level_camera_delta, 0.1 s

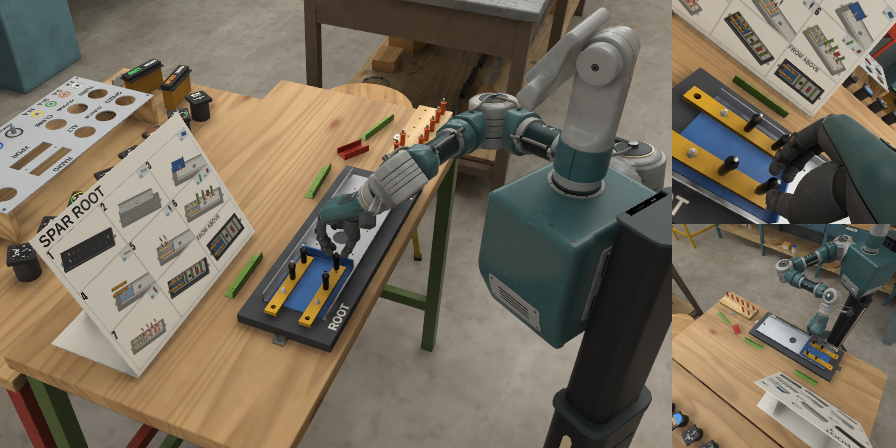R -1 920 1020, -3 100 0, -91 -3 41, 12, tips 15 33 125, 24 59 125, 6 61 126, -10 43 57, -22 41 52. Base. Camera 1013, 0 64 77, 100 0 0

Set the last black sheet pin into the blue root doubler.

R509489496498500496514t500494500i500507500m500506499r500498507l500498505 B500500500
